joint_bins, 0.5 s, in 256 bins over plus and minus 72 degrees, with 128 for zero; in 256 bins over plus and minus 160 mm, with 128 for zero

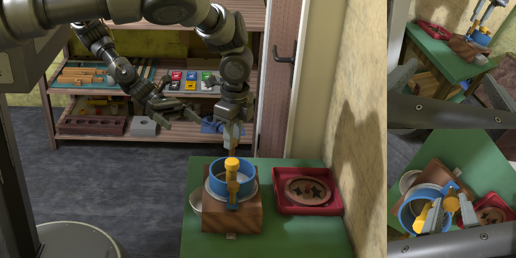R joints 103 0 -135 78 -48 21 -155, 581 -85 149, 0 0 -100, 55 84 0, 27. L joints 3 43 -53 103 8 12 -138, 444 145 61, 67 -74 -9, -71 -67 22, 110. Torso joints 705. Camera 525 -1077 793, -3 85 -52, 100 4 0

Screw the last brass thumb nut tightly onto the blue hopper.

126 128 127 127 129 127 128 0 128 128 128 128 128 128 128 255 128
